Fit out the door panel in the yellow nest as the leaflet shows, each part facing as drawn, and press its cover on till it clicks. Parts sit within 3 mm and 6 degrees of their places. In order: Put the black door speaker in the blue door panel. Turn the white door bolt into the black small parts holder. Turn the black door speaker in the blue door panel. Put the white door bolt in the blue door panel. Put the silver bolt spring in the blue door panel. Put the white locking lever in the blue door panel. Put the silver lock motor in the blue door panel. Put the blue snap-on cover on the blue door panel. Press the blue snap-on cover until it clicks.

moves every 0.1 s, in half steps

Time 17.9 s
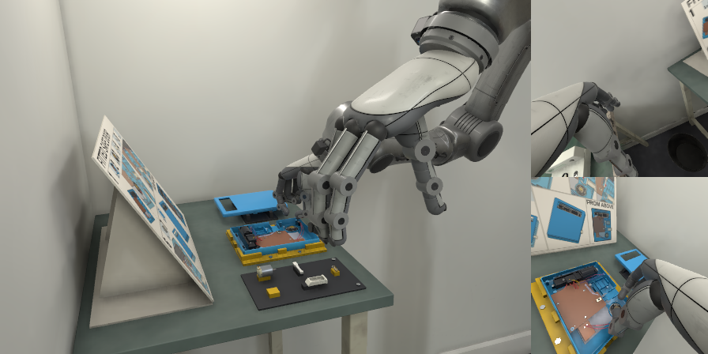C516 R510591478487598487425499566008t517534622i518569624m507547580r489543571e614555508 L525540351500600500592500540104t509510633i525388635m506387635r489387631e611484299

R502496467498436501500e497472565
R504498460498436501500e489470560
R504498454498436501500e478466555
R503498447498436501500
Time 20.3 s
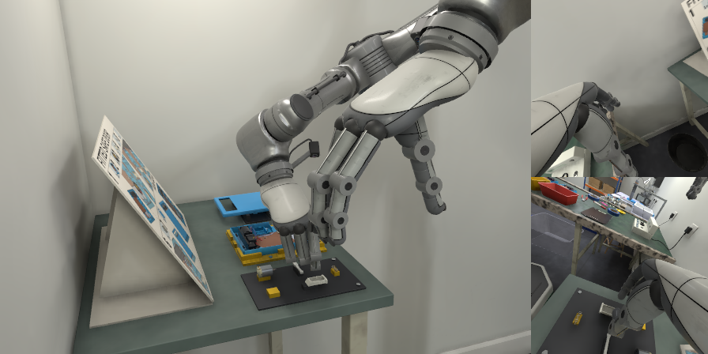C516 R514591423519598503516499401008t517534622i518569624m507547580r489543571e556516506 L525540351500600500592500540104t509510633i525388635m506387635r489387631e611484299

R509510501501500502500
R513522501
R515526501
R511520500
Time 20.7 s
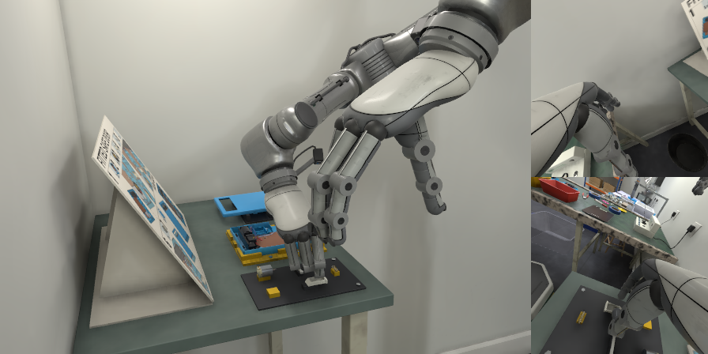C516 R516595423519598503516500401008t517534622i518569624m507547580r489543571e557518506 L525540351500600500592500540104t509510633i525388635m506387635r489387631e611484299

R506516500
R504512500
R504508500
hold
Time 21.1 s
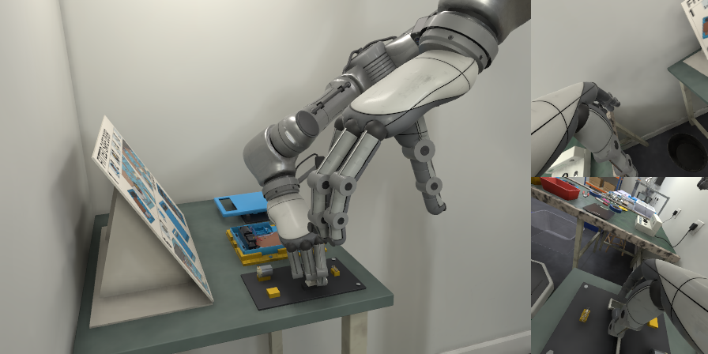C516 R517598424519598503516500401008t517534622i518569624m507547580r489543571e558519505 L525540351500600500592500540104t509510633i525388635m506387635r489387631e611484299

R502500499
R502498499t500501500i500499500
Rt501504500i500496500
hold
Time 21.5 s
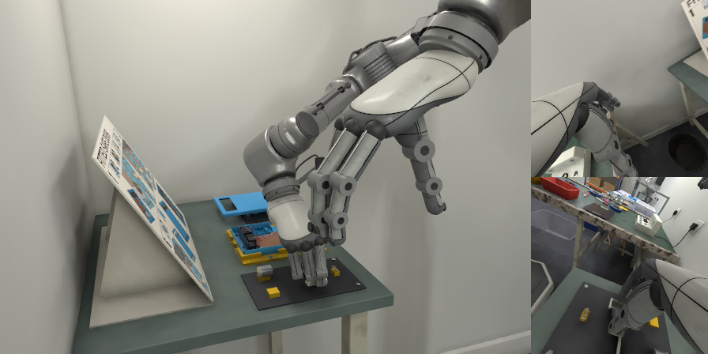C516 R517599423519598503516500401005t517536622i518567624m507547580r489543571e558520505 L525540351500600500592500540104t509510633i525388635m506387635r489387631e611484299

Rt501504500i501496500
Rt501504500i501496500
Rt501504500i501496500
Rt500501500i499500499
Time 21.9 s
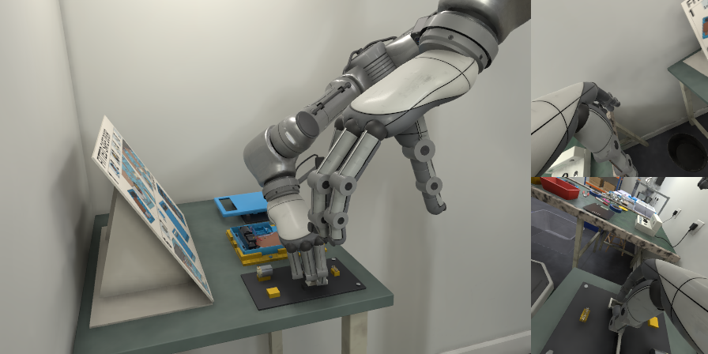C516 R517598424519598503516500401000t518539622i519564625m507547580r489543571e558519505 L525540351500600500592500540104t509510633i525388635m506387635r489387631e611484299

Rt501503499i500497498m500500499r500500498
Rt501504498i500496497m500500496r500500497
Ri501495498r500500497
Ri501494498m500500496r500500497
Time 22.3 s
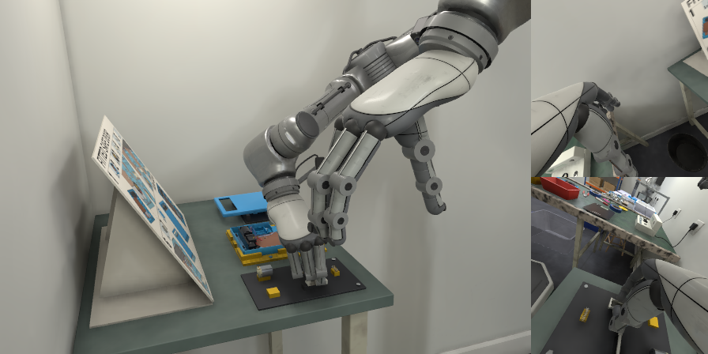C516 R517599424519598503516500401001t518539622i519564624m507547576r489543569e558519505 L525540351500600500592500540104t509510633i525388635m506387635r489387631e611484299

Rm500500497r500500497
Rm500500497r500500497
Rt500505498m500500497r500500497
R502492499
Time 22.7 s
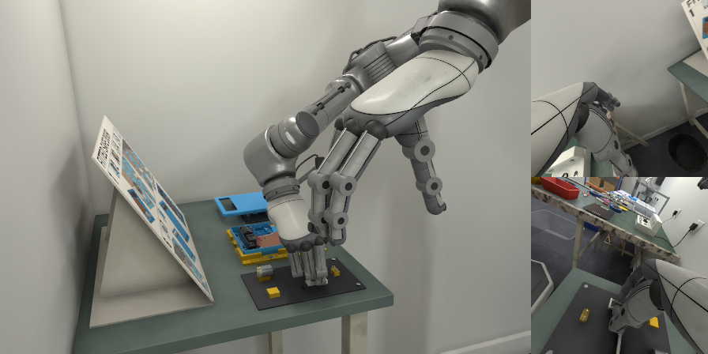C516 R517598423519598503516500401001t518538622i519564624m507547573r489543565e558519505 L525540351500600500592500540104t509510633i525388635m506387635r489387631e611484299

R502486499t500505498m500500497r500501498
R503474501
R502466506500504500500t500504499i500497499m500501499r500501499
R498466518500516500500t500503499m500501501r500501500
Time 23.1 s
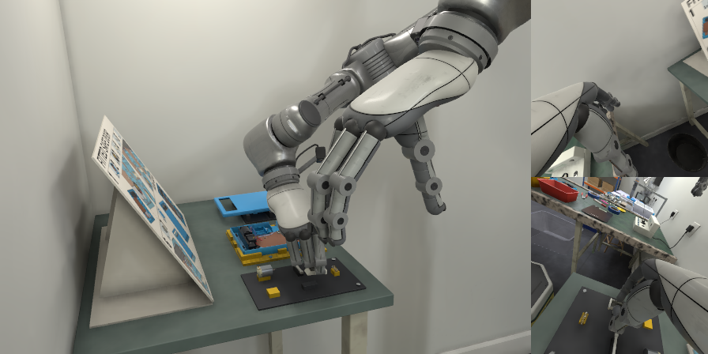C516 R516593424519598502513500401001t518539622i519564624m507547570r489545563e558518508 L525540351500600500592500540104t509510633i525388635m506387635r489387631e611484299

R495472532500530500500t500503499m500500502r500500501
R490482551500544500500t500503499m500500502
R485490566500554500500t500503499m500500502
R482496582500560500500r500500501
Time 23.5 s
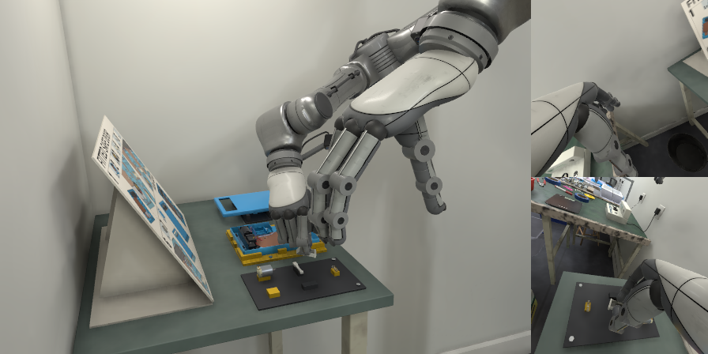C516 R513590436519598496479500402001t518539622i519564624m507547573r489545564e564515521 L525540351500600500592500540104t509510633i525388635m506387635r489387631e611484299

R480498593500564500500t500504499i501496498
R479500600500564500500t500505499i501495498m500500499r500501499
R477500603498564501500t500505499m500500498
R478500605499564503500t500505498r500501498
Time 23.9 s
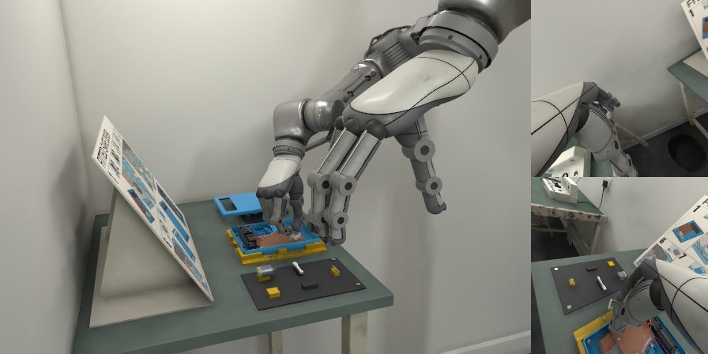C516 R507590458515598487436500423001t518539623i519564624m507548572r489545564e576513538 L525540351500600500592500540104t509510633i525388635m506387635r489387631e611484299

R477500603501564502500t500505498m500500498
R479504596502564499500t500505498r500500499
R482506586500562500500
R487510572501558502500
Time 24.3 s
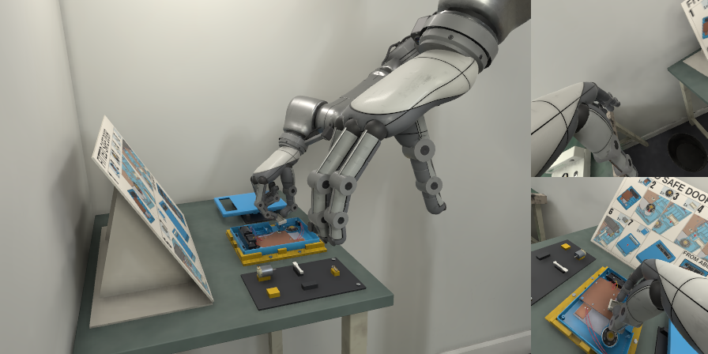C516 R502590477509598481408501460001t518539622i519564624m507548570r489546562e590517545 L525540351500600500592500540104t509510633i525388635m506387635r489387631e611484298

R490512557503552501500
R494510539503538501500
R498506522503522501500
R499502509503510501500
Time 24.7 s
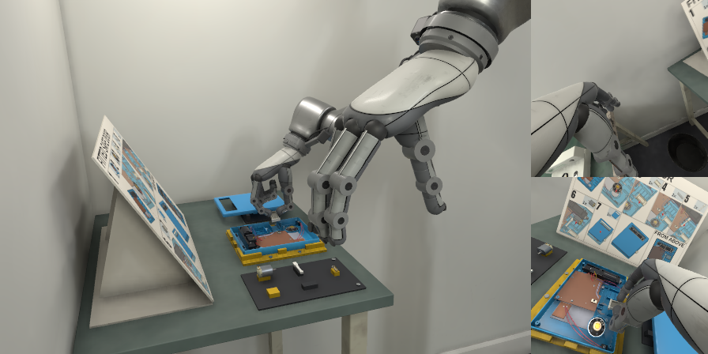C516 R500592485504598481401501483001t518539622i519564624m507548570r489546562e598525543 L525540351500600500592500540104t509510633i525388635m506387635r489387631e611484299

Rt500504498
Rt500503499i501496499m500500501r500500501
R504498499t500503499m500500502
R505498496t499503499r500499502
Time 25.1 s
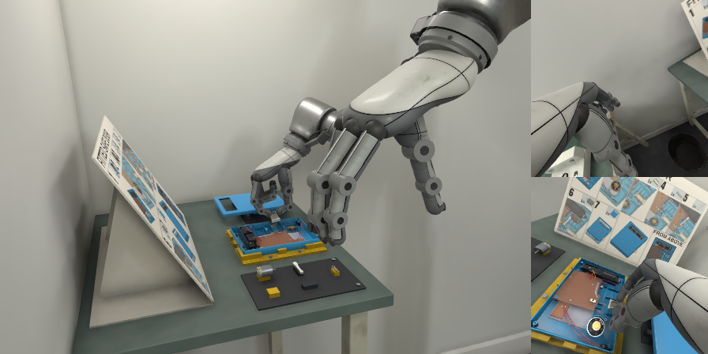C516 R500592485503598481401500484001t518539622i519563625m507548571r489546563e599526543 L525540351500600500592500540104t509510633i525388635m506387635r489387631e611484299

R508496486t500503499i500497498m500500502
R513494473
R523490448503502501500
R535488424
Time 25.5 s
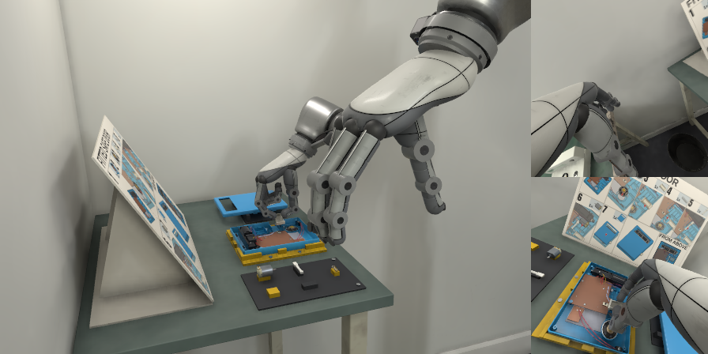C516 R503591477503598482401500485001t518539622i519564624m507547573r489545564e600529541 L525540351500600500592500540104t509510633i525388635m506387635r489387631e611484299

R541488405504502500500
R544490397505502502500
R545496395505500502500t500504498i501496498e497546441
R544500397504500500500t500504498e493542438
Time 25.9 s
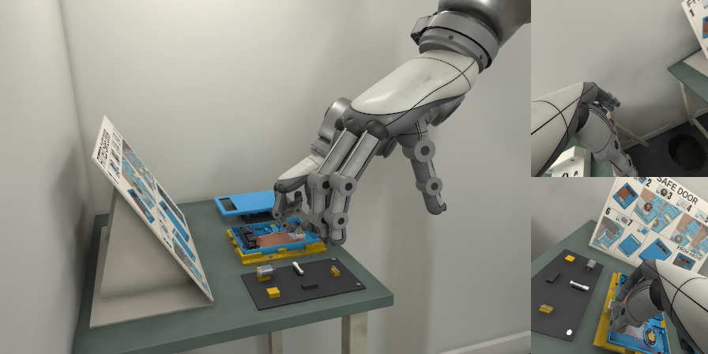C516 R513590455501599485401499486001t518539622i519564624m507547573r489545564e602539530 L525540351500600500592500540104t509510633i525388635m506387635r489387631e611484299

R540508408t500505498i501495498m500500499r500501499e495542438
R535520422503500501500t500505499m500500498e501538442
R524526446t500505499r500501498e504526454
R515528471t499505499e503516469
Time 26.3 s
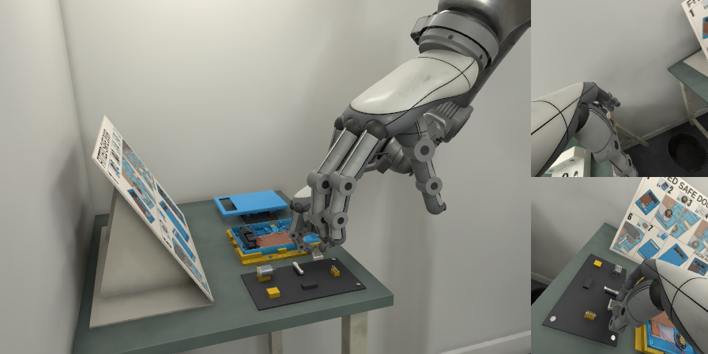C516 R519595441501599487401499486001t518539623i519564624m507547571r489546563e603547519 L525540351500600500592500540104t509510633i525388635m506387635r489387631e611484299

R508524488t499504498i500496498
R504516499t499503499m500500501r500499501
R503512501t499503499r500499502
R503510501t500504499m500500502
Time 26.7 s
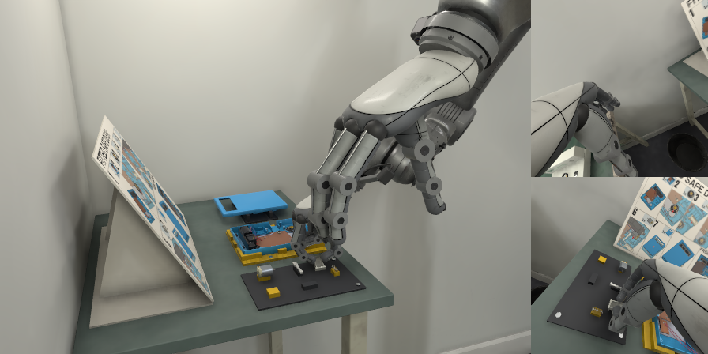C516 R519599440501599487401499486001t518538623i519564624m507547572r489545564e604549517 L525540351500600500592500540104t509510633i525388635m506387635r489387631e611484299

R502508499t500504499i501497499
R502506499t500504498r500500501
Rt499504498
Rt499503499
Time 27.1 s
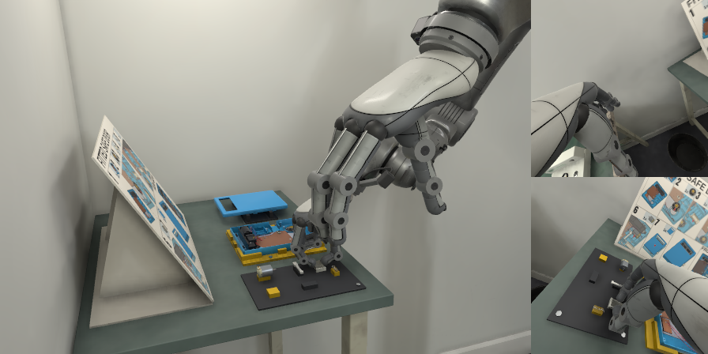C516 R519600440501599487401499486001t518539622i519564624m507547573r489545565e604549516 L525540351500600500592500540104t509510633i525388635m506387635r489387631e611484299

Rt500501500i500499500
Rt500500501i499500500r500500499
Rt500499500i500501500
Rt500498500i500502500
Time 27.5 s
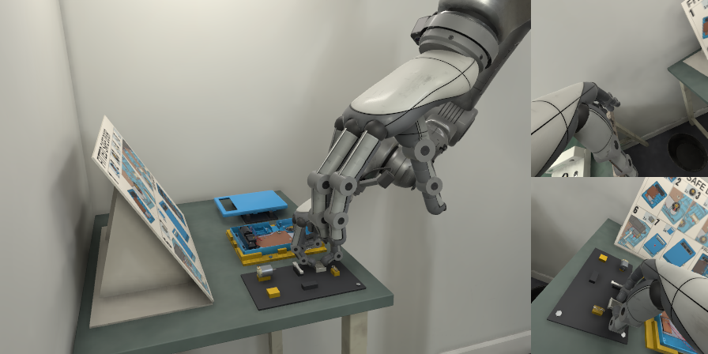C516 R519600440501599487401499486002t518538623i519564624m507547573r489545564e604549516 L525540351500600500592500540104t509510633i525388635m506387635r489387631e611484299

hold
Rt499495500i499504500m500500503r500499503
Rm500500505r500499505
Rm500500506r500499506
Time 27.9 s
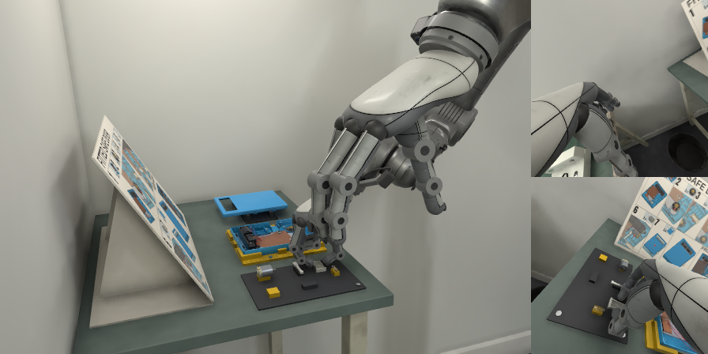C516 R519600440501599487401499486008t517534623i518568624m507547577r489544568e604549516 L525540351500600500592500540104t509510633i525388635m506387635r489387631e611484299

Rm500500502
Rm500500502
Ri500499499r500500501
Rm500500502
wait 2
R502494499
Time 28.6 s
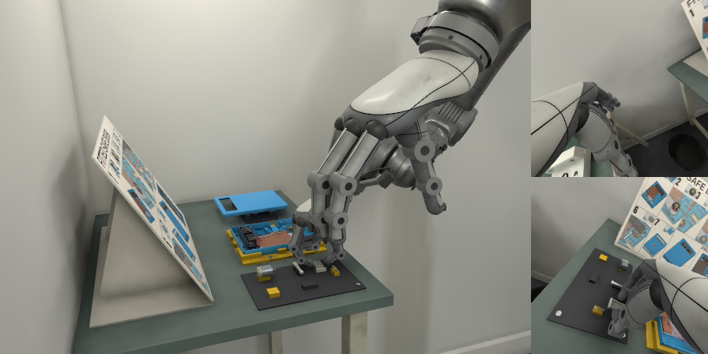C516 R519600440501599487401499486008t517533623i518568623m507547580r489543571e604549516 L525540351500600500592500540104t509510633i525388635m506387635r489387631e611484299

R502486499
R501474504500502500500
R500466511
R496466529500506500500
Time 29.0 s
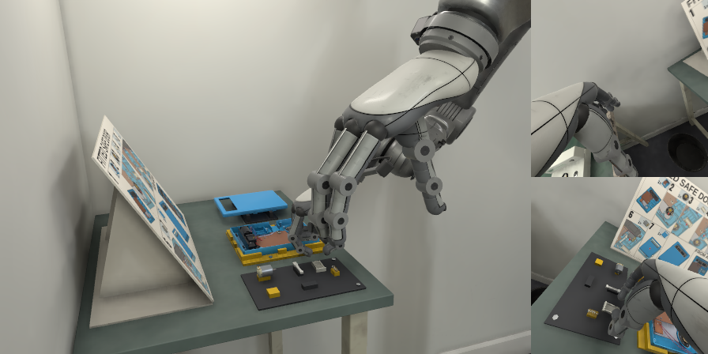C516 R519594442501599487401499487008t517533623i518568623m507547580r489543571e604548518 L525540351500600500592500540104t509510633i525388635m506387635r489387631e611484299

R492472552499512498500t500502499i500499500
R488482580497518499500t500504499i500498499e509480541
R484492598496522500500t500502499i500499500
R482496610496526500500t500502499i500498499
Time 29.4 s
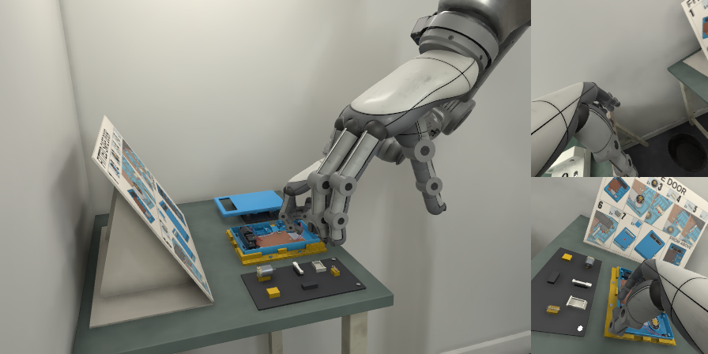C516 R515592460500599484400500502005t517536622i518567623m507547580r489543571e607544526 L525540351500600500592500540104t509510633i525388635m506387635r489387631e611484299

R482498610496526500500t500499501i500500501
R483498601496524501500t500499501
R485498589498520501500
R489498566500514500500
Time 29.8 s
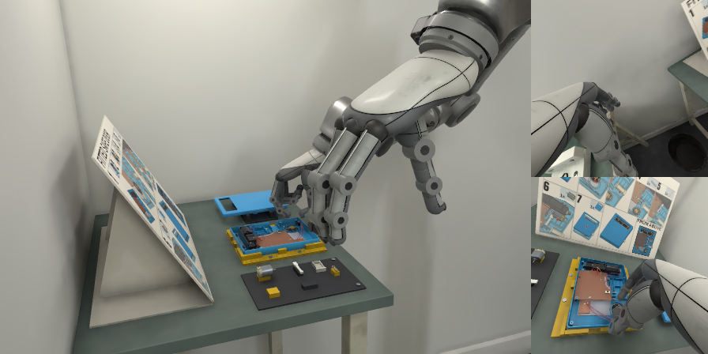C516 R511592481497598481402501518006t517535623i518567624m507547580r489543571e612541534 L525540351500600500592500540104t509510633i525388635m506387635r489387631e611484299

R496498540500508500500e501490513
R500498517501504502500e498494505
R501498504
hold
hold
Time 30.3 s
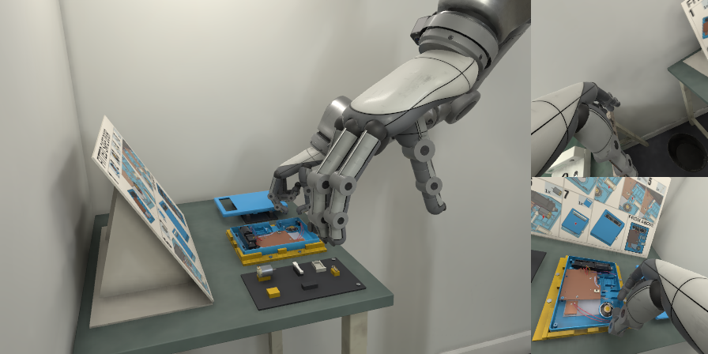C516 R510592485496598481402500521006t517535623i518567624m507547580r489543571e613539536 L525540351500600500592500540104t509510633i525388635m506387635r489387631e611484299

R502510493
R499522487
R499524485
R500520489
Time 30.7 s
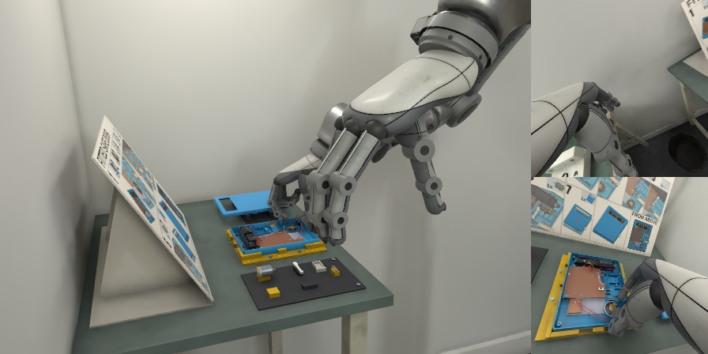C516 R510596483496598481402500520006t517535623i518567624m507547580r489543571e613541533 L525540351500600500592500540104t509510633i525388635m506387635r489387631e611484299

R502514493
R503510497
R502506499
R504506500
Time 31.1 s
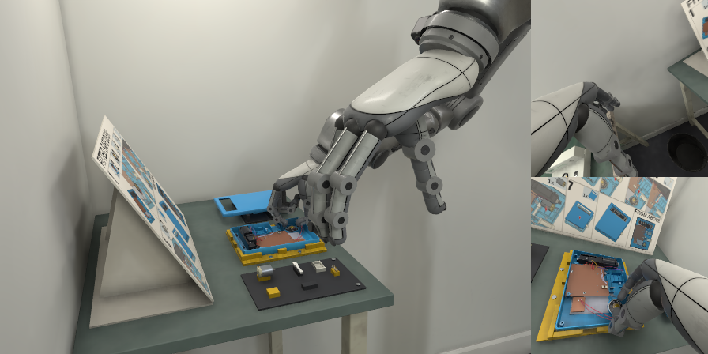C516 R509598482496598481402500520006t517535622i518567624m507547580r489543571e613542532 L525540351500600500592500540104t509510633i525388635m506387635r489387631e611484299

hold
Rt500502500i500498500
Rt501504501i501494500
hold
Rt501504501i501494500
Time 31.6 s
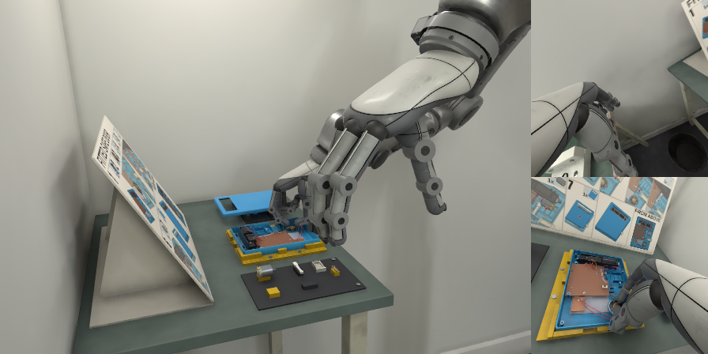C516 R510598482496598481402500520000t518539622i519563624m507547580r489543571e613542532 L525540351500600500592500540104t509510633i525388635m506387635r489387631e611484299

Rt501505500i500494500
Rt501505500i500499499
Rt501505500
Rt500501499i501496497m499500499
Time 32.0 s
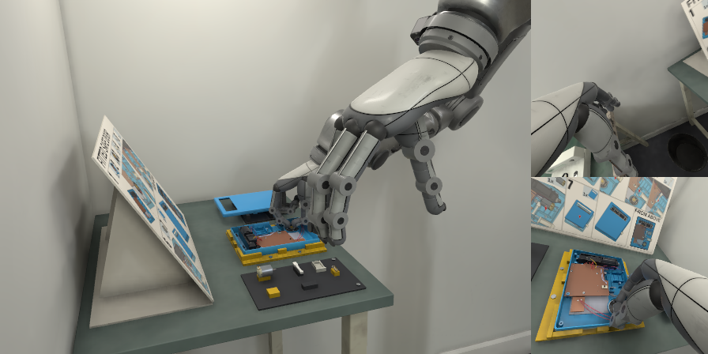C516 R509598482496598482402500520000t519545622i519561624m507547580r489543571e613543531 L525540351500600500592500540104t509510633i525388635m506387635r489387631e611484299

R504502499t500501499i501494498m500500497r500500497
hold
Rm500500497r500500497
Rm500500497r500500497
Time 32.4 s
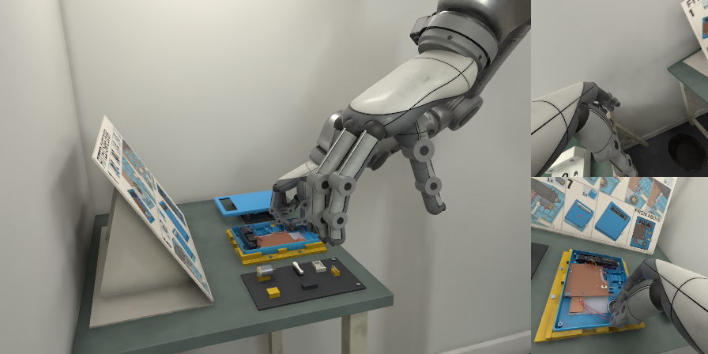C516 R509599482496598482402500521000t519545621i519560624m507547577r489544568e613543531 L525540351500600500592500540104t509510633i525388635m506387635r489387631e611484299

Rm500500497
Rr500501498
R506496498499504498500t499498501i500498499m500499500r500500501
R506490498499510498500t499493501i500503500m500500502r500500504
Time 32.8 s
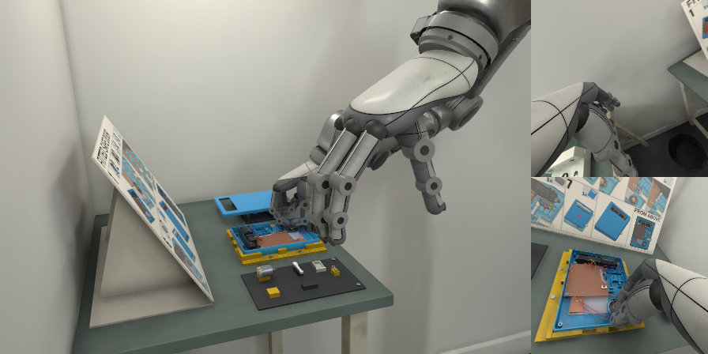C516 R509598482496598481402500522000t519545621i519560624m507547574r489544566e613543531 L525540351500600500592500540104t509510633i525388635m506387635r489387631e611484299

R506490498500518500500t498491501i499506500m500501504r500499505
R506490500500528500500i499507500r500500504
R504492499499534498500t499496500i499504500m500500502
R503496497501536497500m499500502
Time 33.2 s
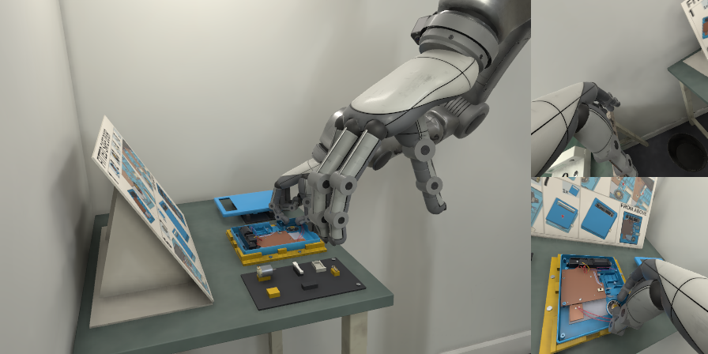C516 R510597482493598481408501540005t517536622i518566624m507548578r489544571e615547525 L525540351500600500592500540104t509510633i525388635m506387635r489387631e611484299

R501498497501538497500t500499500e489524455
R502498499501538497500m500499502
R504500499501536497500
R503502497499532498500
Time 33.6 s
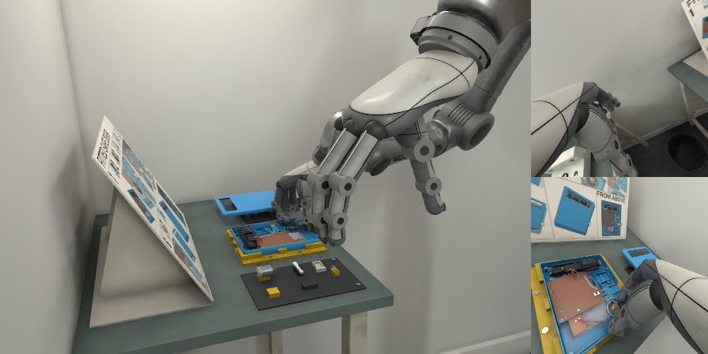C516 R510597482491598483423503563005t517535622i518566624m507547580r489544571e614552515 L525540351500600500592500540104t509510633i525388635m506387635r489387631e611484299

R503504497500526500500
R502506499502518499500
R502504499
R502504499
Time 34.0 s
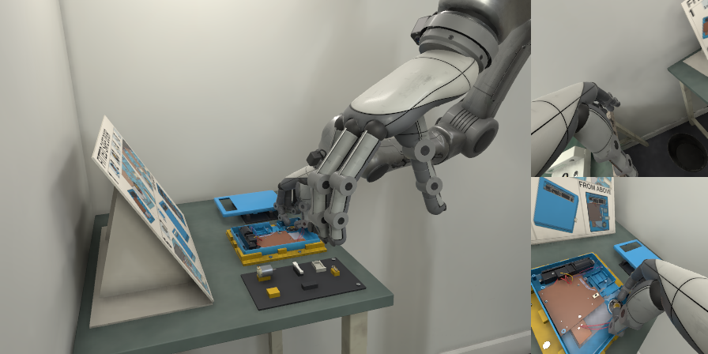C516 R510598482489598485432504573005t517535622i518566624m507547581r489544571e613555510 L525540351500600500592500540104t509510633i525388635m506387635r489387631e611484299

R502502499500500500500
hold
Rt500502500i500498500
Rt501505500i501495500
hold
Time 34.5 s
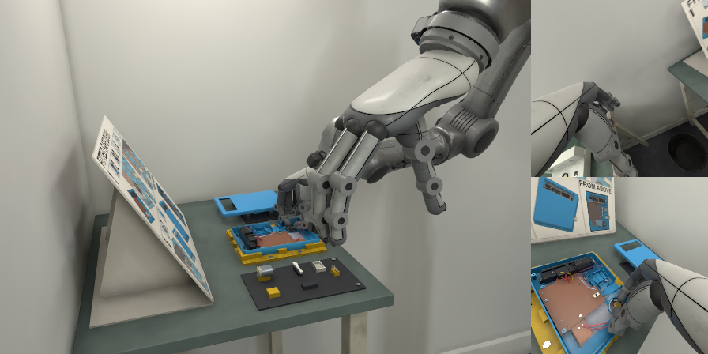C516 R510599482489598485432503573002t517537622i519564624m507547581r489544571e613555509 L525540351500600500592500540104t509510633i525388635m506387635r489387631e611484299

Rt501505500i501495500
Rt500501500i500499500
Rt500503499i500497498m500500498r500500498
Rm500500496r500500497
Rt500505498i500495498r500500497
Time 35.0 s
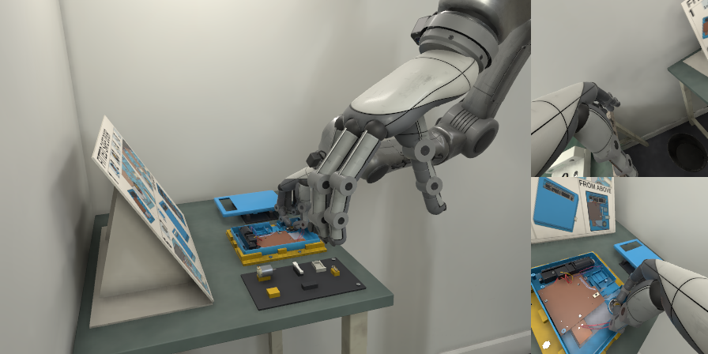C516 R510599482489598485432504573000t518539623i519562624m507547579r489544569e613555509 L525540351500600500592500540104t509510633i525388635m506387635r489387631e611484299

Rm500500496r500500497
Ri501496499m500500497r500500497
Rm500500497r500501497
Rt500504499m500501498
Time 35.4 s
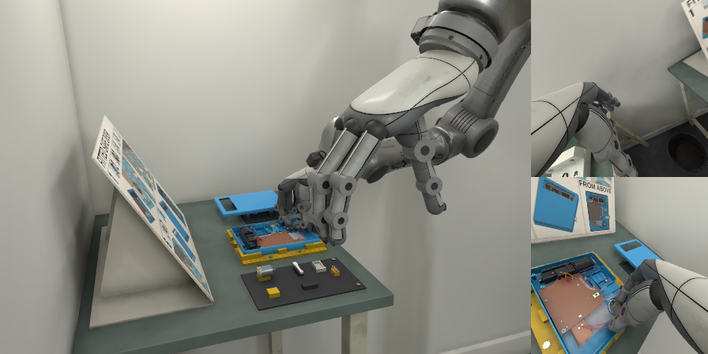C516 R510599482489598485432504573000t518539623i519562624m507547574r489544566e613555509 L525540351500600500592500540104t509510633i525388635m506387635r489387631e611484299

R502500499500506500500
R502498499500514500500
R502498499500524500500
R502498499500534500500
